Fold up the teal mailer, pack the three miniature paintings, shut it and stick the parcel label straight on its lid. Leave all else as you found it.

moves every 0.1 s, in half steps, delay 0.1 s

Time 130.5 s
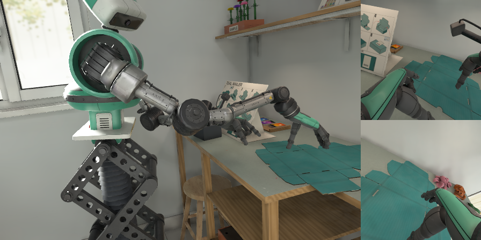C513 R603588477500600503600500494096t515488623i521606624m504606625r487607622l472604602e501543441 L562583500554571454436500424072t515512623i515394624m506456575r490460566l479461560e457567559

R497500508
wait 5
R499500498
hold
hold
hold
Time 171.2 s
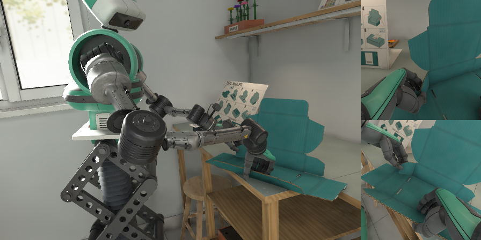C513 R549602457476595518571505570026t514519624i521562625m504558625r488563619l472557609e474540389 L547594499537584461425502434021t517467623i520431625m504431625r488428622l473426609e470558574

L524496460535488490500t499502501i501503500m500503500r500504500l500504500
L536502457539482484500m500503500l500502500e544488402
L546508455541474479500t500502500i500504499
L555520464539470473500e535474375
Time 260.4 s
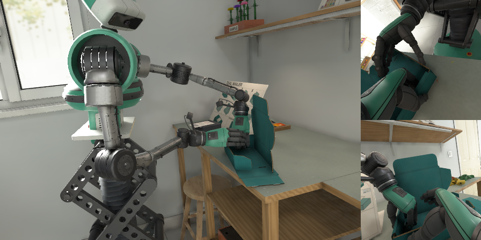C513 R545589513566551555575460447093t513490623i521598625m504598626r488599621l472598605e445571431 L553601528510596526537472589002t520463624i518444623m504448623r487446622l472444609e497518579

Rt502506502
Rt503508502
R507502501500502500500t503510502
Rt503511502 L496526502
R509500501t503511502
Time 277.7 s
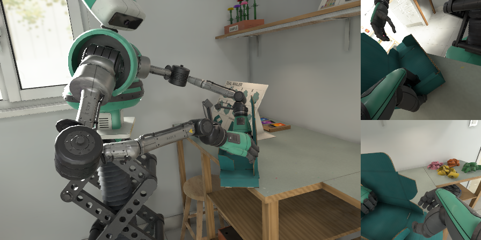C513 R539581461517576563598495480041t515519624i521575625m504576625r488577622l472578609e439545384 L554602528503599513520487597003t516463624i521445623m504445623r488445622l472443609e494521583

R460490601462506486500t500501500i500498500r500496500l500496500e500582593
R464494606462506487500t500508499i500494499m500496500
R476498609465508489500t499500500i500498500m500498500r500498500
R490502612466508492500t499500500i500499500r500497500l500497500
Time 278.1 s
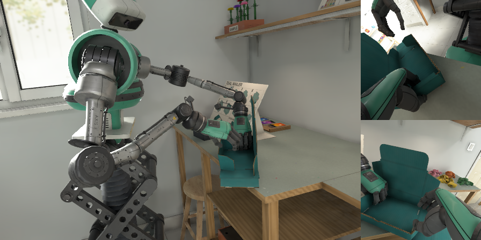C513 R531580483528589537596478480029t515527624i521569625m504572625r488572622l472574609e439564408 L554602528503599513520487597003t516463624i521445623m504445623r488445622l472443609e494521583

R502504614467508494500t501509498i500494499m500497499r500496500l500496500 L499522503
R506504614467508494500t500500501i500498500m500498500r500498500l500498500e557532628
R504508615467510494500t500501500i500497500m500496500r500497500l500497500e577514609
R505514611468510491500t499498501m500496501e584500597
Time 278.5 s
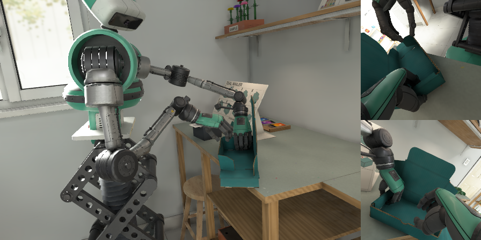C513 R531581505534593514593469480026t515528624i521567625m504570625r488569622l472571609e450571433 L554602528503599513520487597003t516463624i521446623m504445623r488445622l472443609e494521583

R507522601468510490500m500496500r500497500l500497500e564494597
R507532590469510489500t501508498i500497499m500499499e543490595 L497524503
R506538571478508489500t500501500i500499500m500498500e540486570
R510544546489504494500t501505499i500498500m500498500e539486531
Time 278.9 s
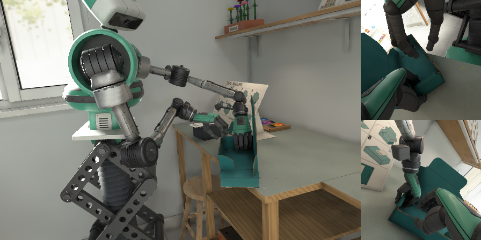C513 R532586522542590492588457481019t515532623i521564625m504566625r488566622l472568609e461569451 L554602528504599512520487597003t516463624i521446623m504445623r488445622l472443609e494521583

R517538519t501511497i500495499m500496499e535488505
R521522504t500497501i500501501m501500500e530490494
R523508497m500501501e523492493
R526502496t499492502
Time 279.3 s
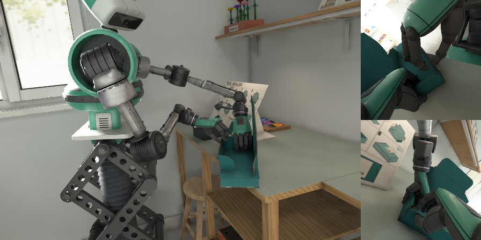C513 R535591525543590491588456482020t515530624i521564625m504565625r488566622l472568609e468567452 L554602528504599513520487597003t516464624i521446623m504445623r488445622l472443609e494521583

R526502496t500496501i500501500
R526502496
R524504495t501503500
Rt501506499
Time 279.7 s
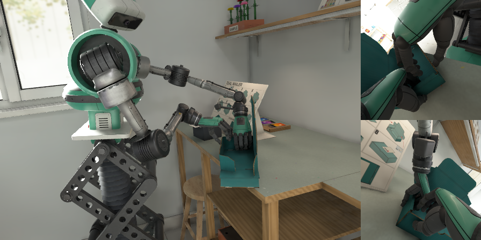C513 R538591524543590491588456482029t514521625i521565625m504565626r488566622l472568609e469566452 L554602528504599513520487597003t516464624i521446623m504445623r488445622l472443609e494521583

Rt501508499m500501500
R509506496t502509499
Rt502511498m500502500
Rt502512498
Rt502513498m500502500
R508504499t502510498i500503500m500506500r500503500l500503500
R499494503501498502500
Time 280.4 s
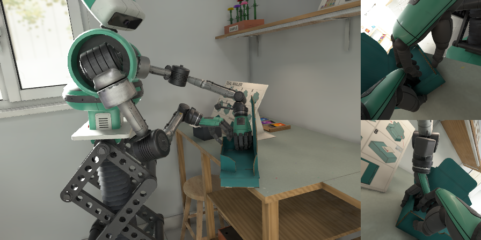C513 R538591524543590491588457482028t514523625i521566625m504565625r488566622l472568609e469566452 L554602528503599513520487597003t516464624i521446623m504445623r488445622l472443609e494521583

R489484509502496504500t503510498i500503500m500507501r500503500l500503500
R483478518501496508500t502507498i500503500m501507501r500503500l500503500e511496506
R484480524502496510500e524490512
R493488525502498510500t501500499m500499500e528486515
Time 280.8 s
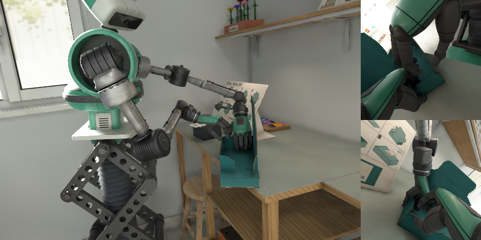C513 R535587527539592493590460483025t516531623i521570625m505573626r488570622l472572609e471566453 L554602528503599513520487597003t516464624i521446623m504445623r488445622l472443609e494521583

R499496524502498510500t499494501e521486515
R504506516t499493502e517490510
R502516506t499494501e513494501
R500520500500500504500e511496495
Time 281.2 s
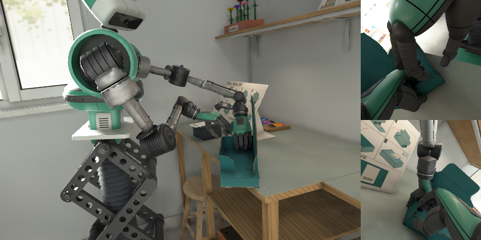C513 R535587530536593494592464483030t516525624i521570625m504571625r488571622l472573609e474564455 L554602528503599513520487597003t516464624i521446623m504445623r488445622l472443609e494521583

R498520501500500506500e509496496
R496520502501500508500e509496496
R496526502501500508500e507498495
R496532502500500511500e503500497
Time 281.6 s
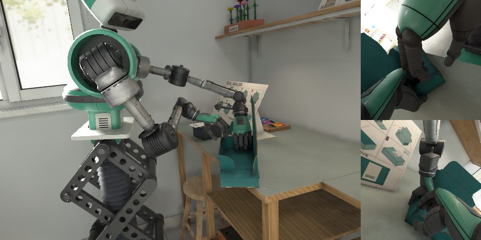C513 R533589531534594495592466483034t515523624i521574626m504571625r488571622l472573609e476563454 L554602528504599513520487597003t516464624i521446623m504445623r488445622l472443609e494521583

R496536500500500511500i500494500
R497540499499500513500i501491500
R499542498i501488499e502500495
Ri501485499
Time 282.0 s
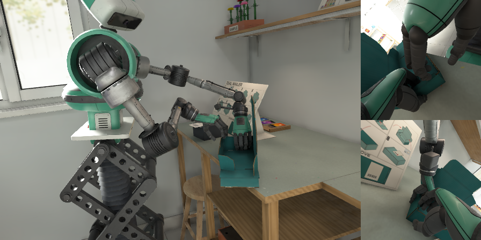C513 R532590531533594496593467482037t515523624i520581626m504571625r488571622l472573609e477562454 L554602528504599513520487597003t516464624i521446623m504445623r488445622l472443609e494521583

R504542498i501482498
Ri501480498
R504540498498498516500i501478497
Ri501476497
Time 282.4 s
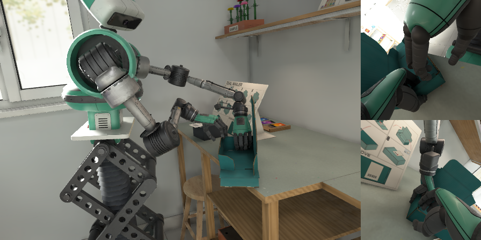C513 R532590531533594496592466482037t515523624i520581626m504571625r488571622l472573609e478562454 L554602528504599513520487597003t516464624i521446623m504445623r488445622l472443609e494521583

Ri501474496
Ri501473495
Ri501472495
R502542499i500470494
Ri500469493 L499520503
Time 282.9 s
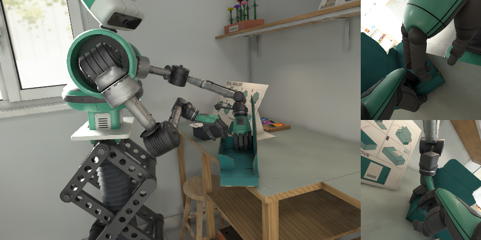C513 R532589531533594496593467482036t515523624i522578626m504571625r488571622l472573609e478562454 L554602528504599513520487597003t516464624i521446623m504445623r488445622l472443609e494521583

Ri499469492 L499516503
Ri499468492 L499510503
Ri499468491 L499504503
Ri499468491 L498500501t503470486i499510496m500505498r500504498
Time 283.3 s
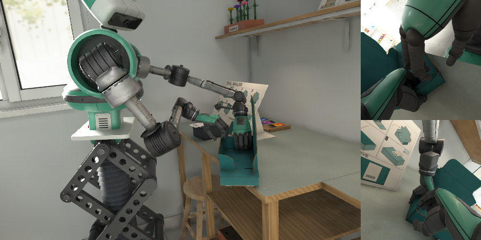C513 R533589531533594496592467481035t515523624i522575626m504571625r488571622l472573609e478562454 L554602528503599513520486597004t516463624i521445623m504445624r488445622l472443609e494521583

L498498501t502475489i499508497m500504498
L499496498501502502500t501487496i499504499m500502499r500502499
Ri498469491 L499494498t501500500i500501500m500501500r501500500
L500492496500502500500t501500500i501499500m500499500r501499500l500499500
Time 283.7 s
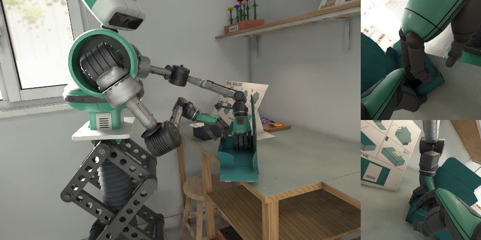C513 R533589531533594496593467482034t515523624i523574626m504571625r488571622l472573609e478562454 L553601528503599514521486597006t515465624i521445624m504444624r487445622l472443609e494521583

L501492497t501500500i501498500r500498500l500498500
L504492498500502500500t500498499i500500499r500499500l500499500
Ri496469490 L504494498t500498499i500499500m500499500r500499500l500499500
L503496497500502500500t500505499i500493501m500494501r500493500l500493500
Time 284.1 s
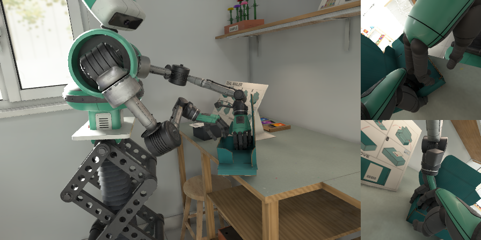C513 R533589531533594497593467482034t515523624i523574626m504571625r488571622l472573609e478562454 L553600527503599514522486597010t516468625i521444623m504443624r488443622l472442609e494520584

Li500492502m500493501r500491500l500491500
Lt500504500m500494501l500492500
hold
Lt499500500m500498500
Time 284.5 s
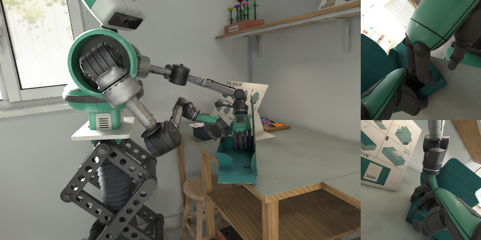C513 R533590531533594496593467482034t515523624i521574626m504571625r488571622l472573609e478562454 L553599526504599514522486596022t515473624i521436625m504436625r488434622l472432609e494520583

Li500499500
Lt500499500
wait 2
L504502505
L504504505
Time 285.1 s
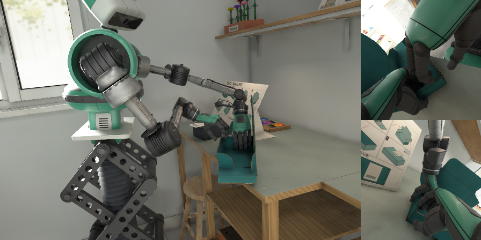C513 R533590531533594496593467482034t515523624i521574625m504571625r488571622l472573609e479562454 L553599527504599514522486596022t515472624i521435625m504435625r488434622l472432609e494520583

hold
hold
hold
R490542498 L502480504498500501500i500499500m500499500r500499500
L500460504494500502500t500501500l500499500
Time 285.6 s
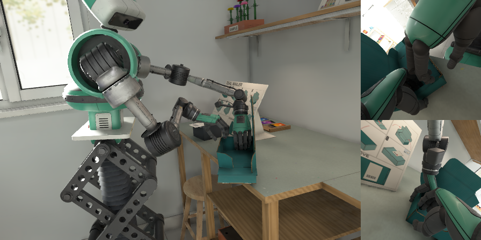C513 R533590531533594496593467482034t515523624i521574625m504571625r488571622l472573609e478562454 L553600527503599514522486596022t515472624i521435625m504435625r488434622l472432609e494520584

R491542495 L500444506490500502500
L500446506491500504500
R491540495 L503444507488500503500e495478519
L504448509486500504500
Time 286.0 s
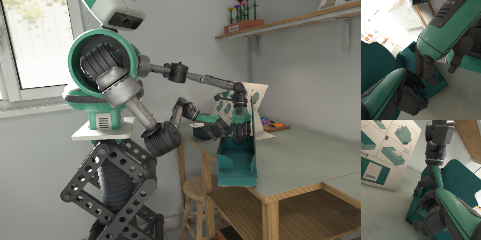C513 R533590531532595496593467482034t515523624i521574625m504571625r488571622l472573609e478562453 L553589527502600508523492597024t515473624i521434625m504434625r488433622l472431609e493516589

L504468524483500505500
R490540498 L504490535481500506500
L502514532487500505500
L504524516
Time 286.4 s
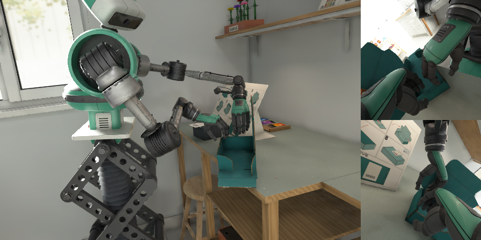C513 R533589530532595497593468482034t515523624i521573625m504571625r488571622l472573609e478562453 L553583531500600498523502597024t515473624i521434625m504434625r488433622l472431609e491516592

L503526501498500501500
Ri499470491 L502522499
L503520501
L502524504i500499501m500499501
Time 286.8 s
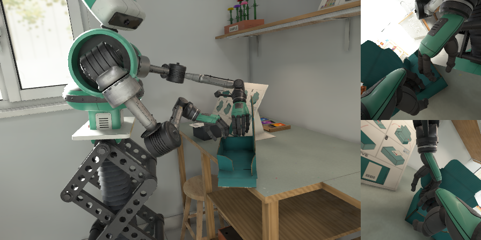C513 R533590530532595497593468482034t515523624i521573625m504571625r488571622l472573609e478562453 L553586532499600495523505597023t515473624i521435625m504434625r488433622l472431609e490518591

R492538497 L502530506i499498501
L502536506
Li499497502
L503536507i499496502m500497502
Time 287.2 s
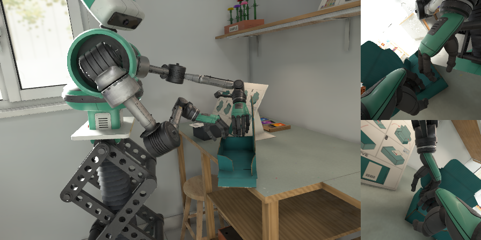C513 R533590530532595497593468482034t515523624i522574626m504571625r488571622l472573609e478562453 L553587532499600493523507597022t515473624i521436624m504435624r488433622l472431609e490519590

hold
Ri498468490 Li499495502m500496502
Li499494502
Li499494503m500495503
Li499493503
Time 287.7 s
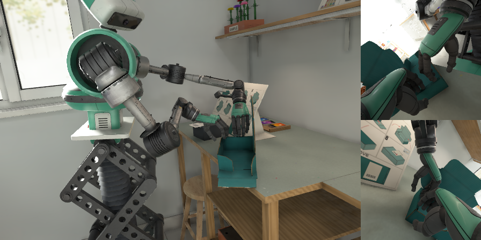C513 R533590531532595497593468482034t515523624i520575626m504571625r488571622l472573609e478562453 L553586532499600492523508597023t515473624i521436624m504435624r488433622l472431609e490519590

R494532496 Lm501495503
R496522495i500468489 L504534505i499493502
R496510495 L504532505
R496502495i501472490 L502530504i499493502
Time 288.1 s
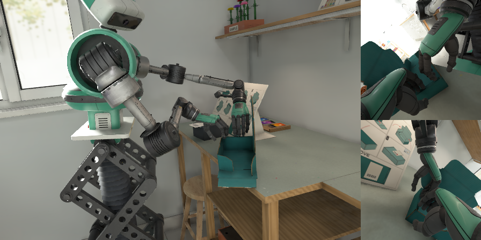C513 R532589530531595496593468483032t515523624i519570625m504571625r488571622l472573609e478562453 L553586532499600492523508597023t515473624i521435625m504434625r488433622l472431609e490519590

R499490498i501490497 L502526504i498492502m500496502
R504474500i501518508 L501524502
R505470476508498503500t500499500i501525509r500501500l500501500 L501522502
R504468431519494505500i501521506e499510414 L501514502i500500499
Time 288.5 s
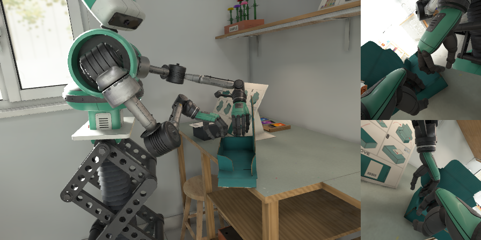C513 R531586530527596496595472483025t515523624i520555622m504571625r488571622l472573609e478562452 L553586532499600493523507597027t515473624i520428627m505434624r488433622l472431609e490519591

R503470393529492507500i501511502m500501500l500501500e487512365 L502508504i501505498
R501474378532490509500l500501500e471504347 L501504502i501505498m499496502
R501482376532490510500t500498500i500503500m500502500r500501500l500502500e457490345 L501500502m499496502
R497490378531490511500m500501500l500501500e448474342 L500496500
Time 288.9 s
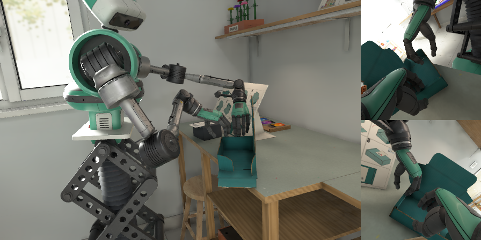C513 R531581510522596516597481484034t515523624i521571625m504572625r488572622l472574609e474563423 L553586532499600494523506597025t515473624i521433625m505433625r488433622l472431609e490518591

R495496379529490512500i500502500m500502500r500502500l500502500e441452341 L500492500m499498501e504488500
R493500378529490512500m500501500l500501500e435428343 L500488500m499501500
R494500377530492514500t500498500i500502500m500502500r500502500l500502500e434398346 L500486500m500503499
R494502377530492514500m500501500l500501500e440366354 L498488501
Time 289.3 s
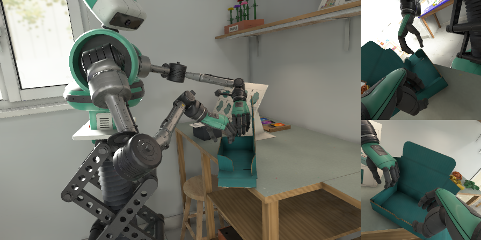C513 R530580486512592537599492487037t515521624i521573625m504574625r488574622l472576609e461550392 L554584533499600495523505597026t515473624i521433625m503431627r488433622l472431609e490516592

R503500393529494512500t500497500i500502500m500502500r500502500l500502500 L494488490500490500500t500499500m501503499r500501500l500501500
R516504418524500512500 L484494472500468500500t501492498i500504499m500504498
R529508438521508513500t500497500i500503500m500503500r500503500l500503500 L475496456500452500500t500499500i500501500m500501499r500502500l500502500
R534512445519510514500i500502500m500502500r500502500l500502500 L470494449500444500500t501491498i500504499m500503499
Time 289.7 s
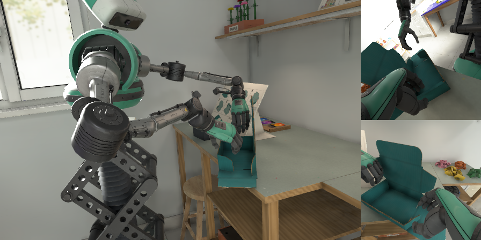C513 R531579468504585553599502489042t515518624i521575625m504575625r488576622l473578609e455530376 L552582530500600495514505599022t515471624i521434625m504434625r488434622l472432609e489516595

R533512443519510514500t500497500i500503500m500503500r500503500l500503500 L473498451500444500500t499502501i500500501m500501501r500502500l500502500e480478530
R534510441520510511500 L480506456500444500500t500497500i500501500m500501500e489474520
R534514447518508512500t500498501i500502500m500502500r500502500l500502500 L487516462501444502500t501488496i500507498m500503499
R539522462514504512500 L489522468501444502500t500499500i500501500m500501500
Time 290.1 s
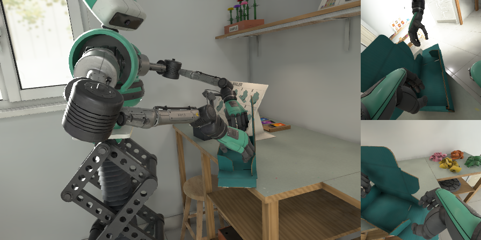C513 R537581458501577563598513483048t515515624i521578625m504579626r488579622l473581609e455519372 L548582521501600496476504597017t515468624i521436625m504436625r488436622l472434609e484512601

R544528480508498514500t500498500i500502500m500502500r500502500l500502500 L491532473500452500500t500495498i500504499m500502499
R549536497504492516500m500501500 L494542481500462500500t499509503i500497502m500499501
R552540506502488516500i500502500m500501500r500502500 L496556486500476500500
R552542511502488514500t500499500m500501500l500501500 L500570494e511528480
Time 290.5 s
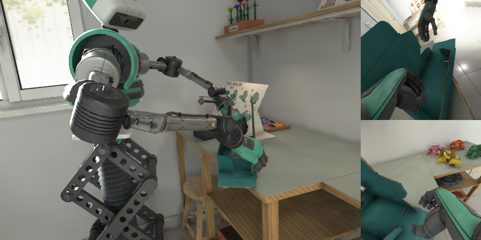C513 R547587453492572569596524486052t515513624i521580625m504580626r488581622l473583609e461527376 L546589515502600497444504583012t515465623i521439625m504438625r488436622l472434609e486511599

R540532507502490510500 L500562500
R519518505500494506500 L501534502
Lt500501500
hold
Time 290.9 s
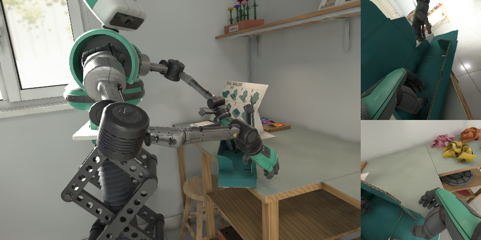C513 R553593454483570569595531492054t515512624i521581625m504581625r488582622l473584609e466534381 L546599514502600497442504581017t515469624i521437626m504437625r488436622l472434609e487514597

hold
hold
hold
L499500498
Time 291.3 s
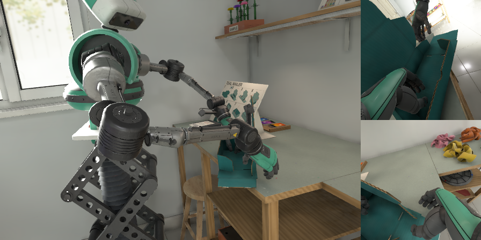C513 R553593454483571569595531492054t515512624i521581625m504581625r488582622l473584609e466534381 L546599514502600497442504581017t515470624i521437626m504437625r488436622l472434609e487514597

hold
L497498499
hold
hold
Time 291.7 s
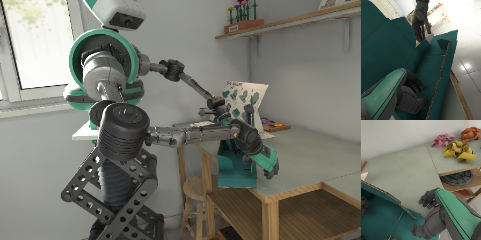C513 R553593454483571569595531492054t515512624i521581625m504581625r488582622l473584609e466534381 L545599514502600497442504581018t515470624i521437626m504437625r488436622l472434609e487514597

hold
R491502510502506499500 L500508500
R485506521504512498500 L500516500
R479508528506514500500 L500522500
R481508527506514500500 L501522502
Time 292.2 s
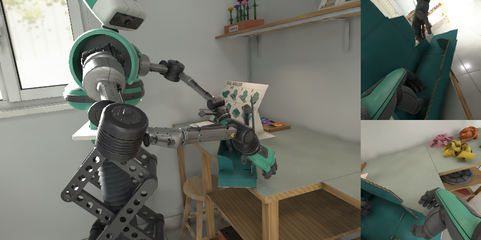C513 R551593457487570571594531487054t515512624i521581625m504581625r488582622l473584609e464534381 L546601514502600497442503581018t515470624i521437626m504437625r488436622l472434609e487515596

R481508527504514500500 L501524502
R482510525501512497500t500503500i500497500m500497500r500497500l500498500 L499532503
R481512523490504487500t500505500i500498500m500498500r500496500l500496500 L499532503
R480516519479496474500t501515498i500493499m500496499r500494500l500494500
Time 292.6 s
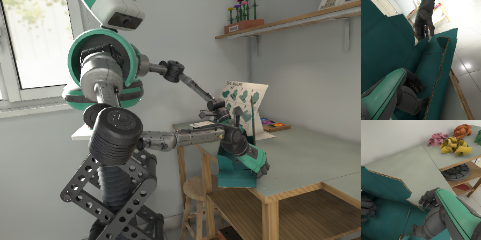C513 R547594462493568573593530481053t515513624i521581625m504581626r488581622l473584609e462536381 L546601514503600497442504581019t516471624i521437626m504437625r488436622l472434609e488516596

R481516521470492469500t500504500i500496500m500496500r500496500l500497500 L499532503t499499501
R481516523469492467500t500502500i500498500m500498500r500496500l500496500 L499532503500502500500t499498501
R485512532470498469500t501509498i500494499m500497499l500497500
R489508541471506471500t500505499i500497499m500500499
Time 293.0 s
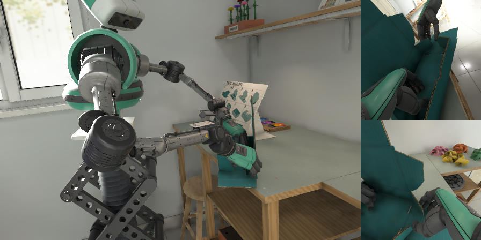C513 R543598466507581558598505482040t515521624i521577625m504576625r488575622l473577609e455544385 L546601514502600498442503582019t516471625i521437626m504437625r488436622l472434609e488515595

R497506551471512471500i500496500m500497500r500496500l500496500 Lt498497500
R504504552472518468500t500499501i500496501r500495500l500495500 Lt498496500
R514504555473522466500t500502500i500497500m500497500 Lt498496499
R523506555476528462500t501504500i500496500m500497500r500497500l500497500e479572606 Lt498496499
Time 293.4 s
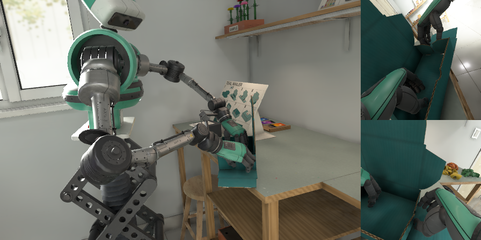C513 R542599474529587539595480475031t515527623i520571625m504573625r488570622l473572609e449559400 L546601514502600498443503582019t515471625i521437626m504437625r488436622l472434609e488515595

R538508549481530460500t501506499i500496499m500496499 Lt498496499
R545510540490528461500t501506499i500496500m500496500
R534508525496518474500t501507499i500496500m500496500 Lt498495500
R515502511498506490500t500507499i500496500m500497500 Li501499499
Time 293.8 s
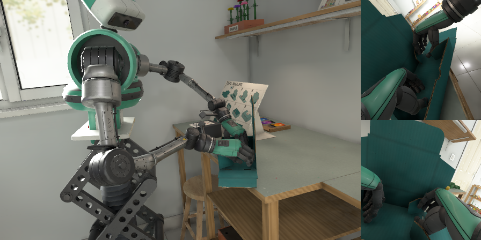C513 R549599482554581524582456463020t516532622i520566624m504569624r488568622l473570609e447567415 L546601514502600498443503582019t515471624i521437626m504437625r488436622l472434609e488515595

R495484489505486511500t500507498i500495499m500497500
R482464473511468526500t500506498i500495499m500497500
R472450464514458533500t500501500i500499500m500498500e520434375
R468448465514456533500t500497501m501500500e535412371
